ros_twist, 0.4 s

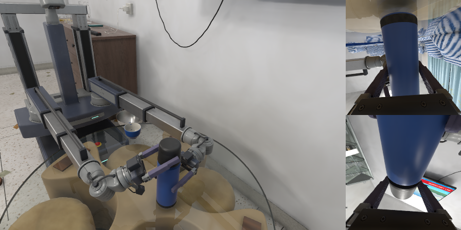R 895 68 686, 32 84 44, -94 35 0, 73. L 895 54 557, 14 -98 -11, 99 14 0, 72. Camera 1248 -248 1097, -65 57 -51, 63 77 6

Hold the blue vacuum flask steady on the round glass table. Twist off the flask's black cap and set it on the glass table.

right_twist: {linear: {x: 0.000, y: -0.002, z: 0.013}, angular: {x: 0.07, y: -0.02, z: 0.00}}
right_gripper: {position: 0.063}
left_twist: {linear: {x: 0.000, y: 0.000, z: 0.000}, angular: {x: 0.00, y: 0.00, z: 0.00}}
left_gripper: {position: 0.064}
